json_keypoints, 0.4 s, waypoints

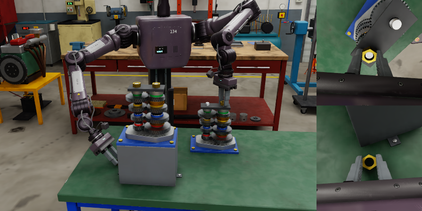R 567 -321 19, 39 59 -70, 84 -54 0, 26. L 514 178 225, 0 0 -100, -96 -27 0, 26. Base. Camera 1747 -346 719, -92 16 -36, 18 98 -2
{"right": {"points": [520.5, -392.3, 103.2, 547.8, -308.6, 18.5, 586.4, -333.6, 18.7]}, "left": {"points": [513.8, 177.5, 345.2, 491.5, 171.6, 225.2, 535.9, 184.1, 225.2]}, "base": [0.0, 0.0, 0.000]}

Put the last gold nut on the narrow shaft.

{"right": {"points": [520.1, -392.2, 102.8, 558.4, -315.6, 18.1, 575.2, -326.5, 18.2]}, "left": {"points": [514.1, 176.7, 344.7, 506.0, 183.0, 224.7, 522.0, 170.7, 224.6]}, "base": [0.0, 0.1, 0.000]}
